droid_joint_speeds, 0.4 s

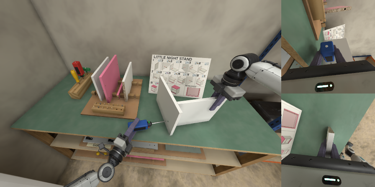R joints 74 47 -70 76 78 -95 102, 546 -338 148, 0 0 -100, -97 -26 -1, 15. L joints -7 28 -48 102 83 29 26, 460 59 59, 92 -38 -3, 4 2 100, 42. Torso joints 392. Base. Head 6 43. Camera 152 8 586, 72 7 -69, 10 -100 0

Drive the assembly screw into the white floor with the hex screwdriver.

[0.08, -0.04, -0.04, 0.19, -0.11, -0.12, 0.23, 1.00, 0.04, 0.56, 0.36, 0.43, 0.83, -0.39, -0.27, 0.75, 0.000, 0.000, 0.000, 0.000, 0.00, 0.00]
